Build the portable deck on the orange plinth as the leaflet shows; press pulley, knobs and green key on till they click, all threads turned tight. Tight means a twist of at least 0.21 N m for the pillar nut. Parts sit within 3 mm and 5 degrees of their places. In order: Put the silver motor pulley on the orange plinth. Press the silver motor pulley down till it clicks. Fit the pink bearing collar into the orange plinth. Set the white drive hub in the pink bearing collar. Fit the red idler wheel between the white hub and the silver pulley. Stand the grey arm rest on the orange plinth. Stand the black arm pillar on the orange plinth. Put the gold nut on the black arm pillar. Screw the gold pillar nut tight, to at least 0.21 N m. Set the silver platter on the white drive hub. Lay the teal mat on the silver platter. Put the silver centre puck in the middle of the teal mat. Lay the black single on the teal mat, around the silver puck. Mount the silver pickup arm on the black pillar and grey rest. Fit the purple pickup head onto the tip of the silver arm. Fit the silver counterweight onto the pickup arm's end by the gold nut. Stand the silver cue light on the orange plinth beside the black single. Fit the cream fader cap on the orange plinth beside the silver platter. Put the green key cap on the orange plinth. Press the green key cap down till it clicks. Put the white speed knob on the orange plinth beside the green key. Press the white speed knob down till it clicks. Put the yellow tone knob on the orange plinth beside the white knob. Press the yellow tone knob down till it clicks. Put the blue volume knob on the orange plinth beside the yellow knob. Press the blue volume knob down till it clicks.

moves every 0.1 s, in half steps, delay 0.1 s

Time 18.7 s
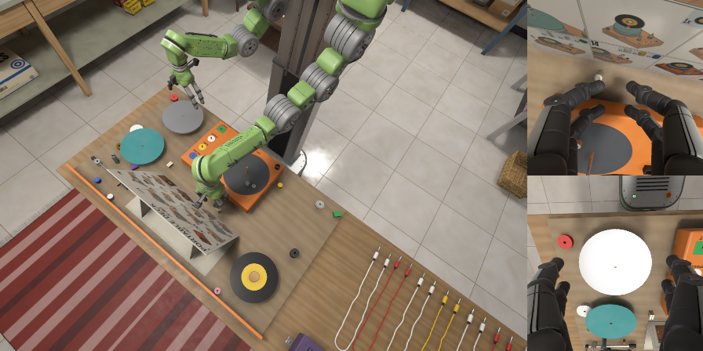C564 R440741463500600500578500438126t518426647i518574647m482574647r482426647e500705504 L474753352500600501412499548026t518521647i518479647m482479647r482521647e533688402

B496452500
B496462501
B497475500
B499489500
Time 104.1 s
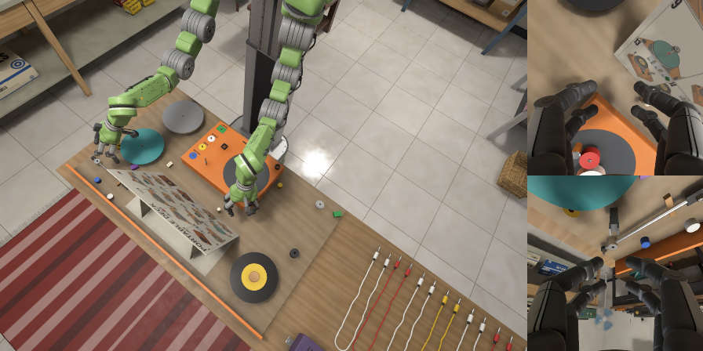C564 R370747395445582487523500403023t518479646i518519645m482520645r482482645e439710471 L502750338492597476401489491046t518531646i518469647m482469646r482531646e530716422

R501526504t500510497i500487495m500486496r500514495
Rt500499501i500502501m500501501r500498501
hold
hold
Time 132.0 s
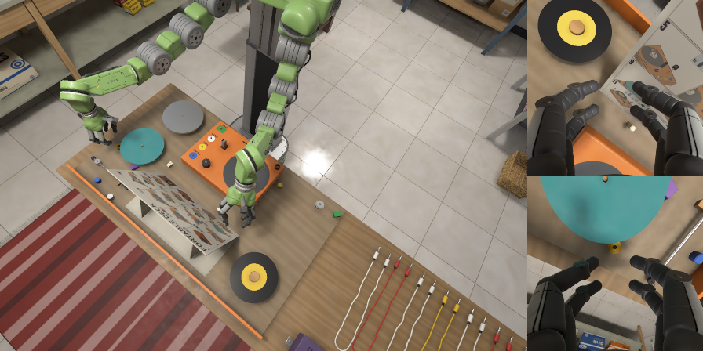C564 R367756415500600501485501401039t518472647i518527647m482527647r482473647e417706472 L498741325484587453401483502042t518529646i518471646m482470647r482530647e528727417

R503530503e499532499 L500530503e497536494
Re499518499 L500514503e497520494
hold
hold
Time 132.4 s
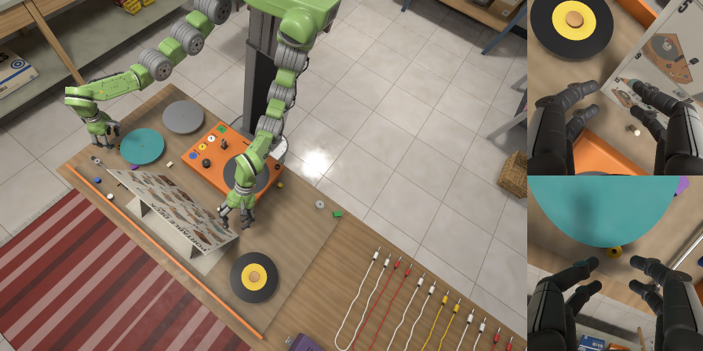C564 R367761414500600501485501401039t518472647i518527647m482527647r482473647e417713472 L498747324484587453401483502042t518529646i518471646m482470647r482530647e528734416

hold
hold
R501518504
R503536506499500501500
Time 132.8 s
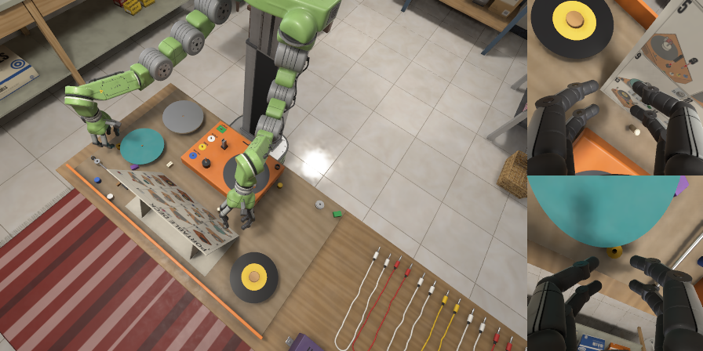C564 R367761414500600501485501401039t518472647i518527647m482527647r482473647e417713472 L498747325484587453401483502042t518529646i518471646m482470647r482530647e528734416

R504548507497500500500
R503546506
R503536506
R503526506
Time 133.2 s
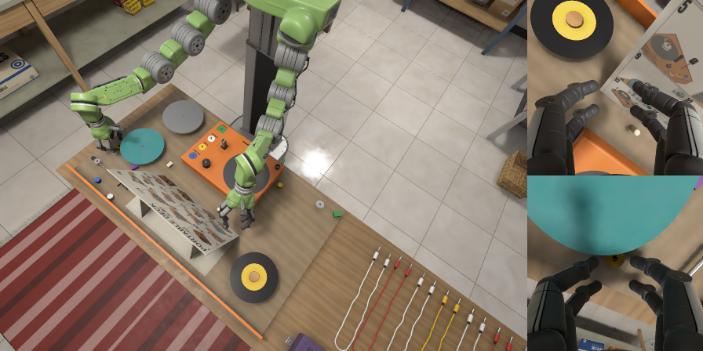C564 R367771415500600500485500401039t518472647i518527647m482527647r482473647e418718473 L498747325484587453401483502042t518529646i518471646m482470647r482530647e528734416

R501514504
hold
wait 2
Rt500506500i500494500m500494500r500506500
Rt500512500i500488500m500489500r500512500
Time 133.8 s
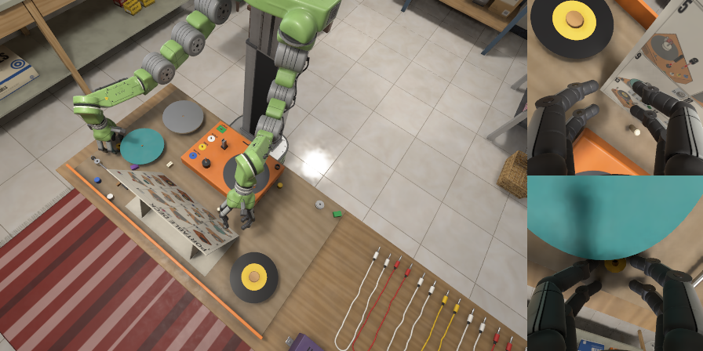C564 R367773415500600500485500401038t518472647i518527647m482527647r482473647e418719474 L498747325484587453401483502042t518529646i518471646m482470647r482530647e528734416

Rt500503499i500497499m500497499r500503499
Rt500508497i500487496m500488496r500513496
Rt500514494i500479491m500480492r500520492
R503498503t500520493i500472488m500474489r500526489
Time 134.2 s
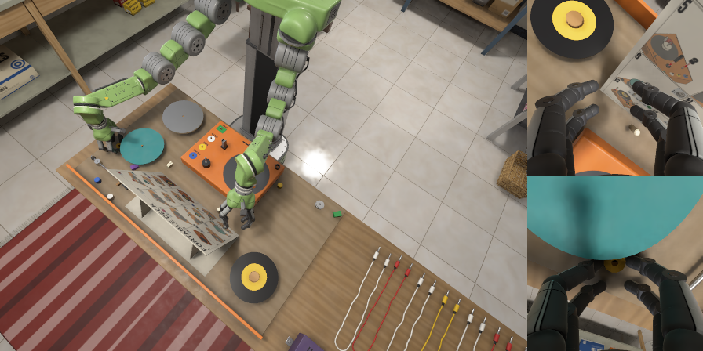C564 R367773415500600500485500401025t518479646i518520646m482519646r482481646e418719474 L498747325484587453401483502042t518529646i518471646m482470647r482530647e528734416

R497490503t500518493i500475489m500481492
R487478504t500520492i500473488m500487494r500513494
R484456504
R493434504500498500500
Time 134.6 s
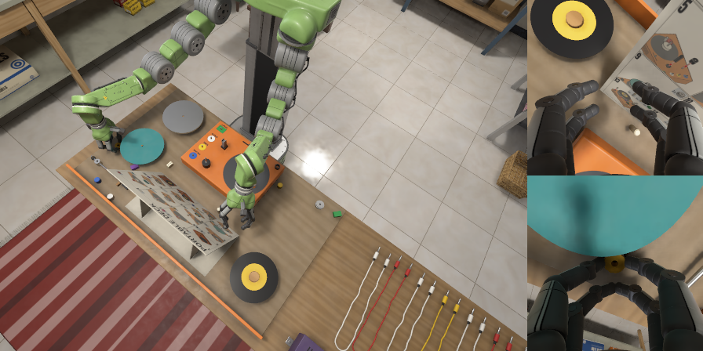C564 R366772415500600500485500401021t518481646i518518646m482505641r482494641e417717473 L498747325484587453401483502042t518529646i518471646m482470647r482530647e528734416

R501414504500494500500
R507400504500492500500
R525396500500492500500
R552406490500490500500
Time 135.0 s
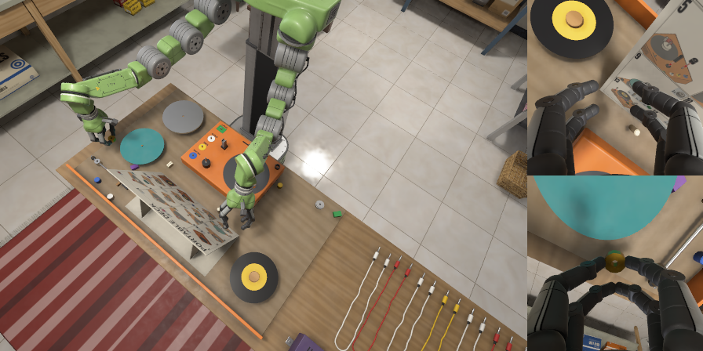C564 R365756415500600499488499401020t519482646i518518646m482505641r482494642e416710472 L498747325484587453401483502042t518529646i518471646m482470647r482530647e528734416

R579428483501490499500
R599450477501490499500
R609472476501490499500
R613486474503490500500
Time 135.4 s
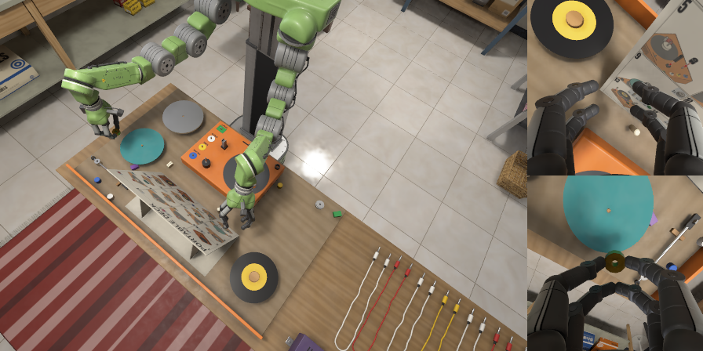C564 R379741411500600499495499400020t519482646i518518646m482505641r482494642e423705470 L498747325484587453401483502042t518529646i518471646m482470647r482530647e528734416

R613494474501490499500
R613498474501490499500
R613500474501490499500
R613500474501490499500
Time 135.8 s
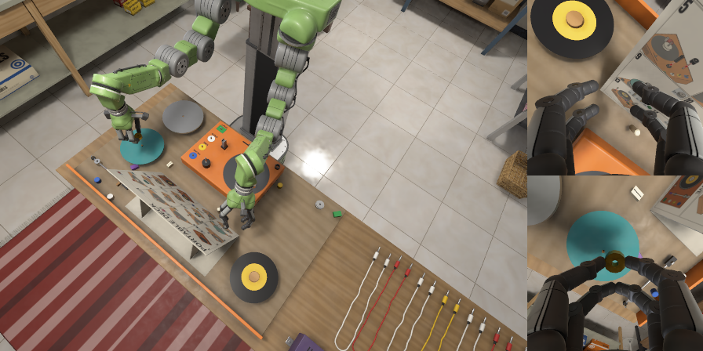C564 R401739405499600499502499400020t519482646i518518646m482505641r482494642e436705469 L498747325484587453401483502042t518529646i518471646m482470647r482530647e528734416

R613498474501490499500
R610498474501490499500e554484491 Le499502499
R610498474500492497500e551488489
R609498473499492499500e551488489 Le497502497
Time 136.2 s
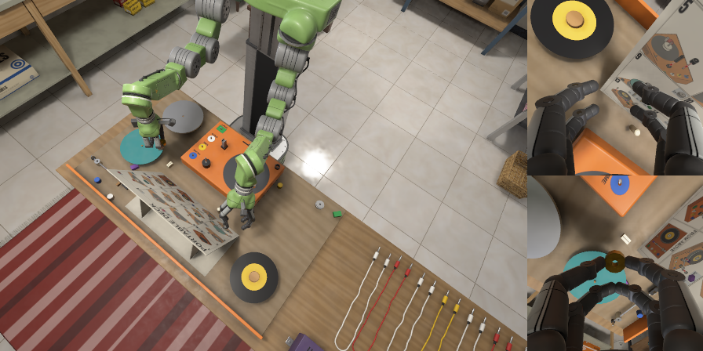C564 R424739399499600500509500400020t519482646i518518646m482505641r482494642e448704468 L498747325484587453401483502042t518529646i518471646m482470647r482530647e528734416

R607500474500490500500
R605498475500490500500
R598500479499492499500
R585500483499492499500
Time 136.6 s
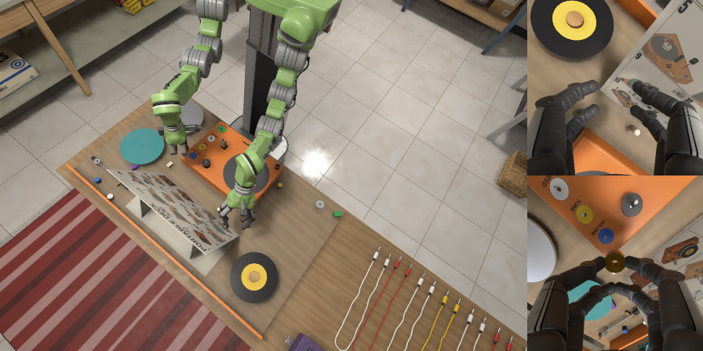C564 R449739392499600500516500401020t519482646i518518646m482505641r482494642e461702464 L498747325484587453401483502042t518529646i518471646m482470647r482530647e528734416

R566508487
R547516490
R528518494499498499500
R511510500
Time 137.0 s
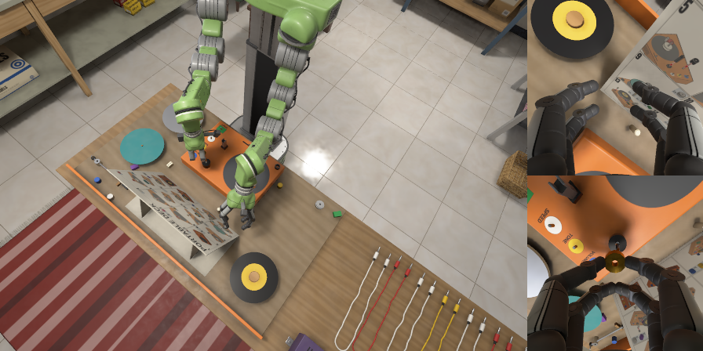C564 R461741389499600500519500402020t519482646i518518646m482505641r482494642e466704462 L498747325484587453401483502042t518529646i518471646m482470647r482530647e528734416

hold
hold
hold
hold
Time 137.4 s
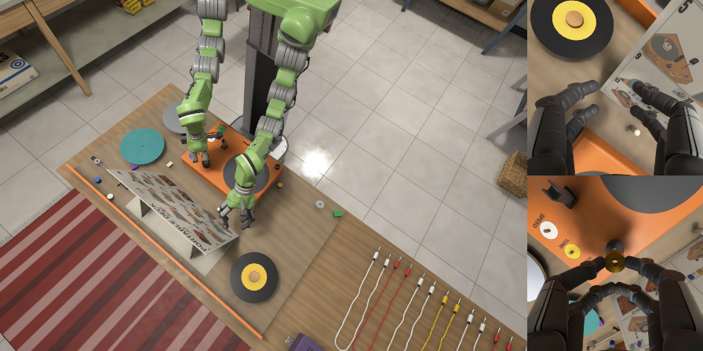C564 R462742388500600500520500402020t519482646i518518646m482505641r482494642e466705462 L498747325484587453401483502042t518529646i518471646m482470647r482530647e528734416

hold
R497498503
hold
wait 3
R500502506
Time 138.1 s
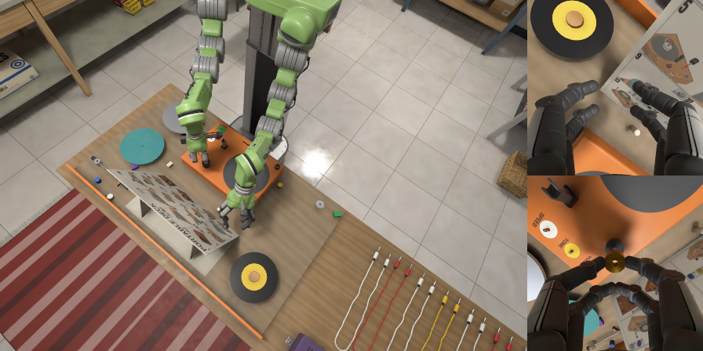C564 R462742388500600499520499402020t519482646i518518646m482505641r482494642e466705462 L498747325484587453401483502042t518529646i518471646m482470647r482530647e528734416

R501506507
R500510506
R500510506
R499510504
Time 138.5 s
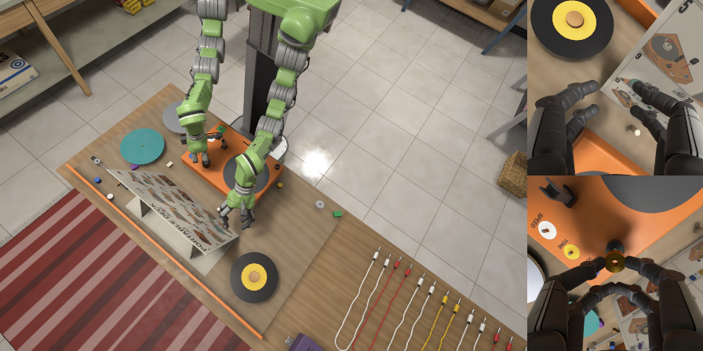C564 R462744389500600499520499402020t519482646i518518646m482505641r482494642e466707462 L498747325484587453401483502042t518529646i518471646m482470647r482530647e528734416

R499510504
R500508503
R501510504
R501508504
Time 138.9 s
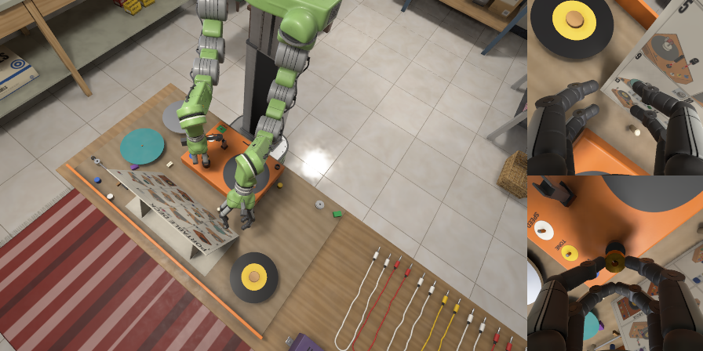C564 R462746389500600499520500402020t519482646i518518646m482505641r482494642e466709462 L498747325484587453401483502042t518529646i518471646m482470647r482530647e528734416

R500510506
R499508504
R499510504
R500510503
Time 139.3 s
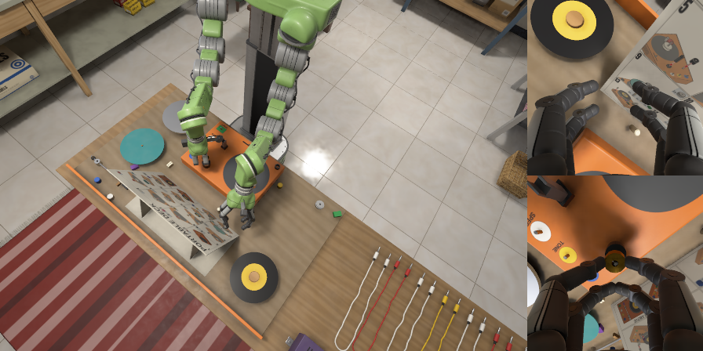C564 R462749389500600499520499402020t519482646i518518646m482505641r482494642e466711463 L498747325484587453401483502042t518529646i518471646m482470647r482530647e528734416

R501510504
R500508503
R499508504
R499508504
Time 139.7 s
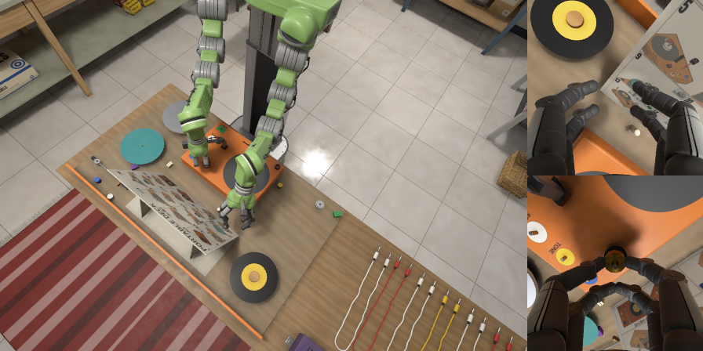C564 R462751389500600499520500402020t519482646i518518646m482505641r482494642e466713463 L498747325484587453401483502042t518529646i518471646m482470647r482530647e528734416

R500508506
R500506503
R500502503
hold
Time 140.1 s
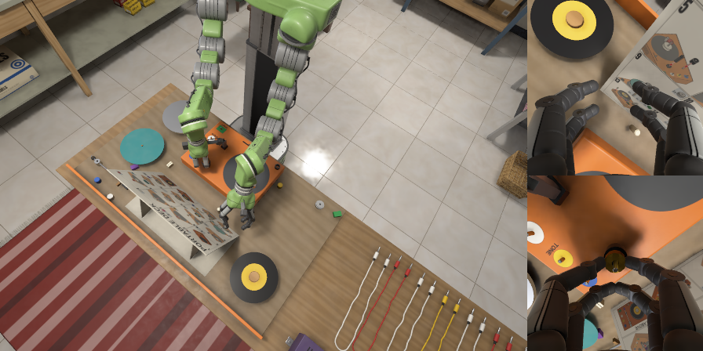C564 R462753389500600500519500402020t519482646i518519646m482505641r482494642e466714463 L498747325484587453401483502042t518529646i518471646m482470647r482530647e528734416

hold
R500496508500516500500
R500496511501536499500
R500498514501564499500
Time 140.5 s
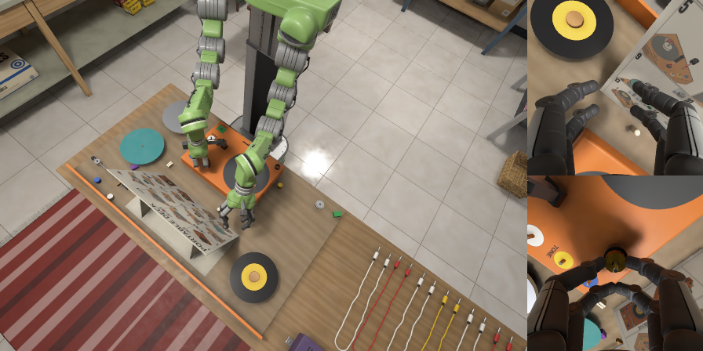C564 R462753389500600500512500401020t518482646i518519646m482505641r482494642e466715463 L498747324484587453401483502042t518529646i518471646m482470647r482530647e528734416

R503496517500586500500
R504496518500598500500
R507498518500600500500
R508498517500600500500
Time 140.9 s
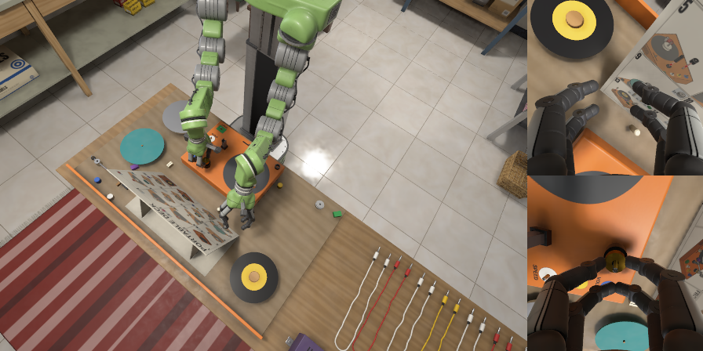C564 R463753392500600500454500411020t518482646i518519646m482505641r482494642e466718464 L498747325484587453401483502042t518529646i518471646m482470647r482530647e528734416

R510496516500594500500
R507496510500562500500
R503498506500526500500
R500498506
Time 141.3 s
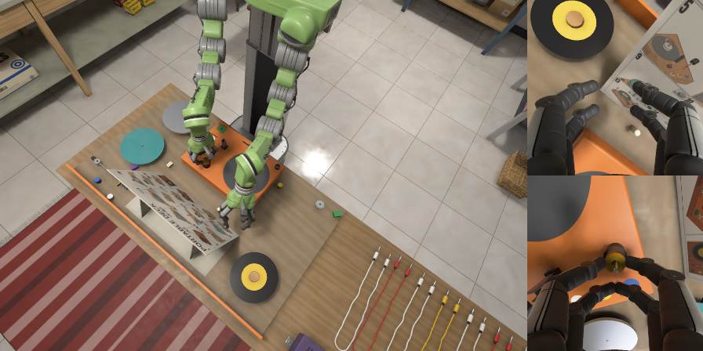C564 R464753393500600500415500448020t518482646i518519646m482505641r482494642e467718466 L498747324484587453401483502042t518529646i518471646m482470647r482530647e528734416

hold
hold
R499498504500496500500t500514494i500478491m500490495r500510495
R499498504500490500500t500505499i500492498m500497499r500503499
R497498503499476499500t500499500i500501500m500501500r500499500
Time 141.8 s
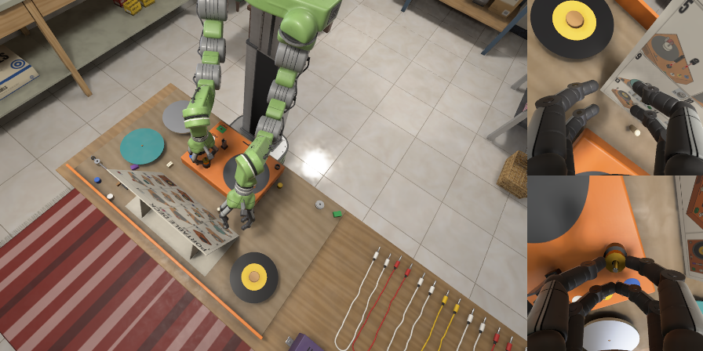C564 R464753393500600500415500447021t519482646i518519646m482505641r482494642e467718466 L498747324484587453401483502042t518529646i518471646m482470647r482530647e528734416

R494498500499458499500t500499500i500501500m500501500r500499500
R492498497500428500500t500498500i500501500m500502500r500498500
R492498492500400500500t500498500i500502500m500502500r500498500
R493498487500384500500t500496500i500503500m500503500r500497500
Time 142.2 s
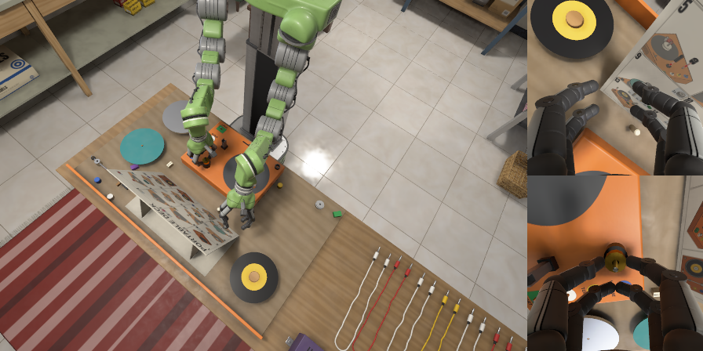C564 R463753393500600500434500425025t519481646i518521647m482507642r482492642e467717466 L498747325484587453401483502042t518529646i518471646m482470647r482530647e528734416

R496498484500380500500t500498499i500503499m500503500r500497500
R499498484500380500500m500503500r500497500
R503498486500382500500t500499500i500500499m500509503r500491503
R507496487500382500500i500499501m500511504r500490504
